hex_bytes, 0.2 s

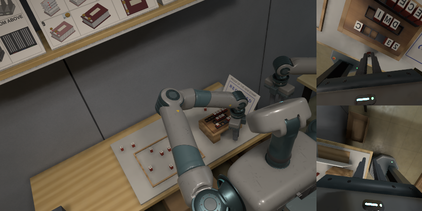R 422 1008 930, 0 100 -1, 55 -1 -83, 28. L 219 1111 858, 0 100 0, 44 0 90, 15. Base. Camera 1968, -12 69 72, 99 17 0

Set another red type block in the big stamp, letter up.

800800800800800800C858047FF7CC80280080EEE3800800800
